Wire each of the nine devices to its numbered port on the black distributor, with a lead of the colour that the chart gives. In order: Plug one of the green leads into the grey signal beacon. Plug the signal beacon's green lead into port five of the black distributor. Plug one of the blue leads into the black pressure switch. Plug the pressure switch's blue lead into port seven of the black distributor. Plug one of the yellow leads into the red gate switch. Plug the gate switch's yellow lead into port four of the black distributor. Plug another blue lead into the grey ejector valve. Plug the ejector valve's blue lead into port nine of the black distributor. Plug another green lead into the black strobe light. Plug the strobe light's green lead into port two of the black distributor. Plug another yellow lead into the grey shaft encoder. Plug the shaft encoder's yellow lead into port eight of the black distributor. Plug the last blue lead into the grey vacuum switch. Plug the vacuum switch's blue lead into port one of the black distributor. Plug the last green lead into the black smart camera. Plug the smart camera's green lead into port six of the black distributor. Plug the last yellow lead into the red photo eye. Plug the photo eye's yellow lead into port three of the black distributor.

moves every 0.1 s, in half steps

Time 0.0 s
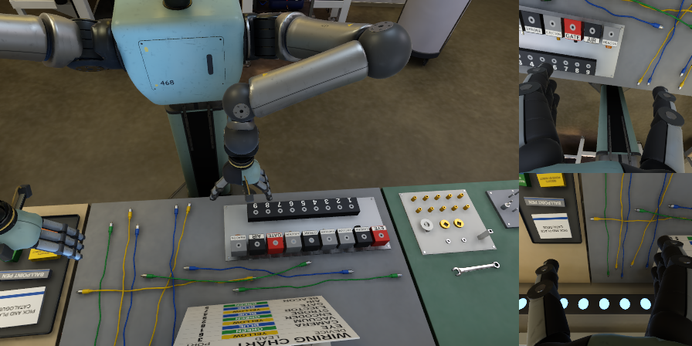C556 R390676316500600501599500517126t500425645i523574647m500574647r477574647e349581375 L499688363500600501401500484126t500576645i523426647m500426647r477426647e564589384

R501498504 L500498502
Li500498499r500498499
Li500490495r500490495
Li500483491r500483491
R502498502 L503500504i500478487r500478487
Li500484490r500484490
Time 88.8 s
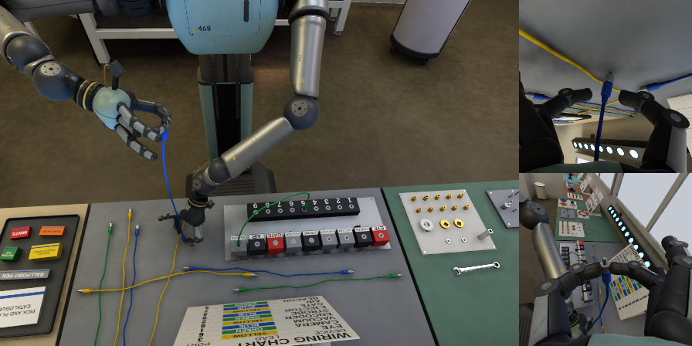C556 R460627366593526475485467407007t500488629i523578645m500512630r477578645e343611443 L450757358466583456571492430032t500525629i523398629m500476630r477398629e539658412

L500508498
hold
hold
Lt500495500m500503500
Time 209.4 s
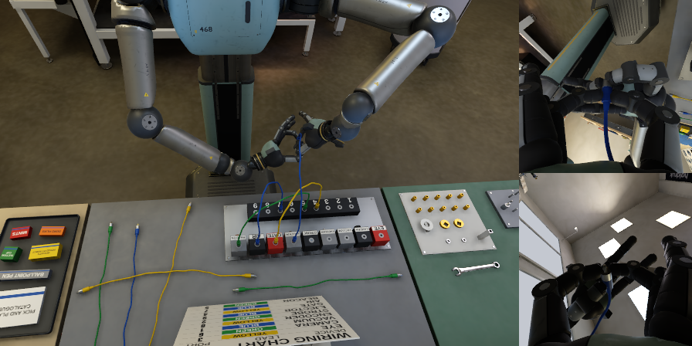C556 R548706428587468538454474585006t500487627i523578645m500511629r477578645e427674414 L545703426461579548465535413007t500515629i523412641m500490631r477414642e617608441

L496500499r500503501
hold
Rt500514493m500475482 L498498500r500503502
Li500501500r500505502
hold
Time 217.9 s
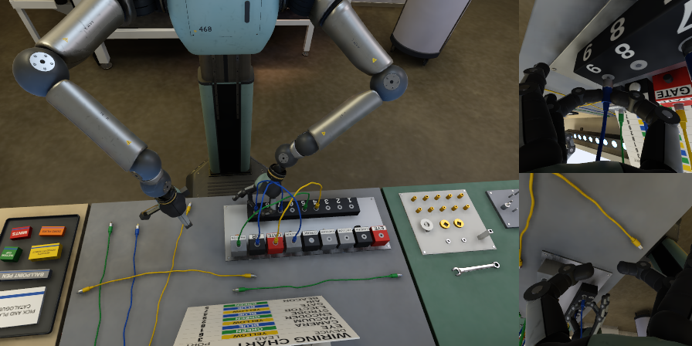C556 R452734368514599509442500581028t500477629i523602629m500522631r477601631e392616393 L511749383460582460573503432007t500515629i523422645m500490630r477422645e600645431

L503524505
L506526507
hold
Lt500484489m500527480
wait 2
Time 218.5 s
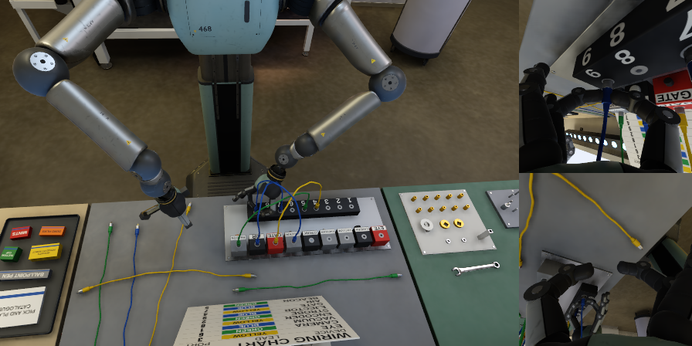C556 R451734368514599510442500581028t500477629i523602629m500522631r477601631e392616393 L511751383460582460573503432007t500515628i523422645m500490630r477422645e600646431

L503512505
L503506504
L500500502
L500496502
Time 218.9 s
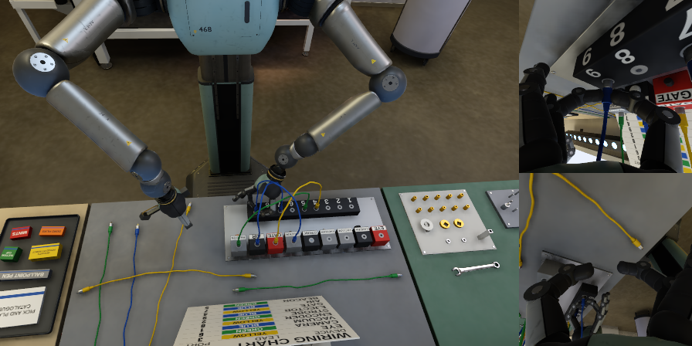C556 R452734368514599510442500581028t500477629i523602629m500522631r477601631e392616393 L511751383460583461573503432007t500515628i523422645m500490630r477422645e600646431

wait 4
Lt500491495m500515491
Lt500500499m500501500
Lt500501500m500499500
hold
Lt500501500
Lt500502500m500499500
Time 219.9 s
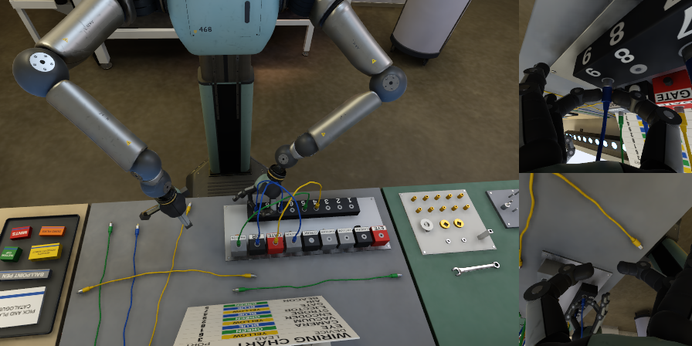C556 R452734368514599510442500581028t500477629i523602629m500522631r477601631e392616393 L511750383460583461573503432010t500516629i523422645m500489631r477422645e600646431

Lt500506500i500498499m500495500r500498499
Lt500510501i500488493m500489499r500487493
Lt500507500i500483491r500482489
Lt500502500i500484490m500494499r500481488
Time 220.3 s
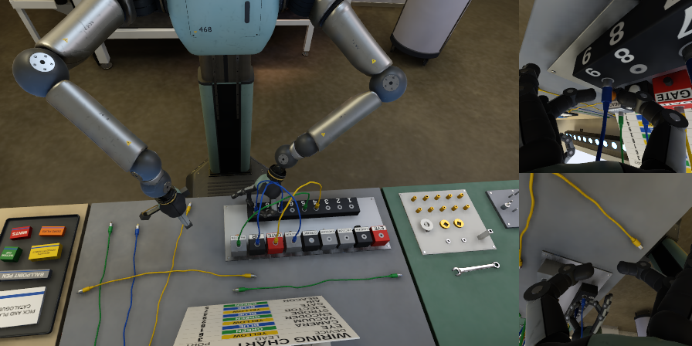C556 R452734368514599510442500581028t500477629i523602629m500522631r477601631e392616393 L511750383460583461573503432026t500524629i523409638m500480630r477410638e600646431

Li500486490m500499500r500487491
Lt500498500i500494495r500492493
L498486502r500496496
L499466506i500496497
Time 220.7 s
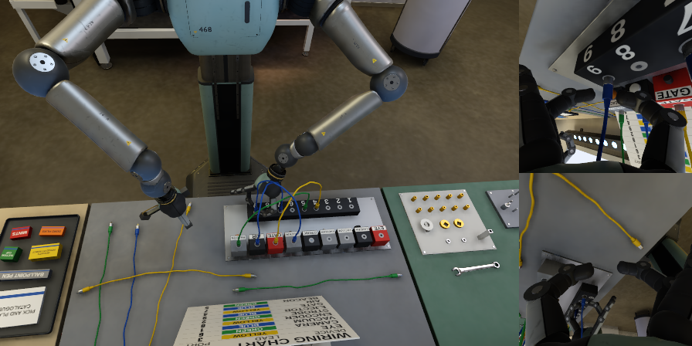C556 R452734368514599510442500581028t500477629i523602629m500522631r477601631e392616393 L510748383460583461573503432025t500522629i523404635m500480630r477402633e600645431

L500452512i500496497r500496496
L502450518i500496497r500496496e516470501
L503462534i500496496
L501476557i500496497
